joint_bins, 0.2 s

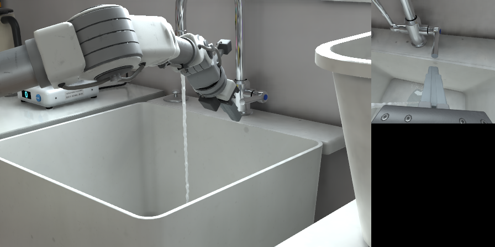R joints -6 74 69 74 -90 30 -141, 573 537 893, 37 64 -67, 80 -59 -13, 0. Torso joints 232. Camera 478 -756 1261, -1 96 -28, 100 0 -4

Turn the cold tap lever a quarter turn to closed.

122 133 131 113 138 132 112 0 128
